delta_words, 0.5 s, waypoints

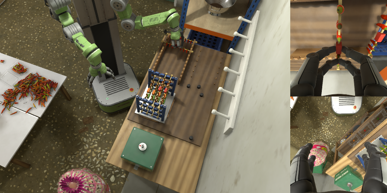R -267 1118 689, 0 100 0, 92 0 38, 126, tips 18 -74 147, 18 74 147, -18 74 147, -18 -74 147. L 238 1236 1045, 30 94 -13, 42 -1 91, 8, tips 18 12 146, 18 -12 146, -18 -5 144, -18 6 144. Base. Camera 1373, -1 89 46, 100 1 0

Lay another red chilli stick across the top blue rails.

R right 0 tipaway 0 L left 50 up 124 near 120 cw 30 close 8t500487494i500517492m500512493r500487494 B500500500
